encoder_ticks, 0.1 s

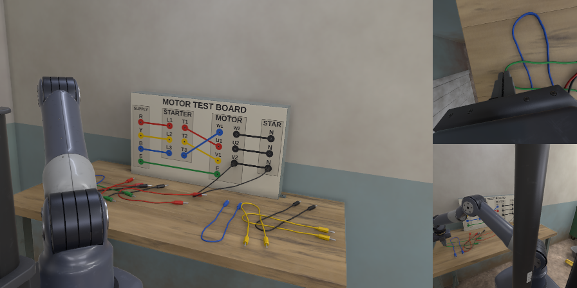R joints -46 60 48 -10 61 41, 540 450 32, 25 4 -97, 15 -99 0, 1. Torso joints 392. Base. Camera -459 -458 503, 92 30 -25, 32 -94 5
1524,2725,2591,1933,2744,2519,1,392,0,0,2048

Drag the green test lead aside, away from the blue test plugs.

1505,2805,2442,1936,2809,2505,0,392,0,0,2048
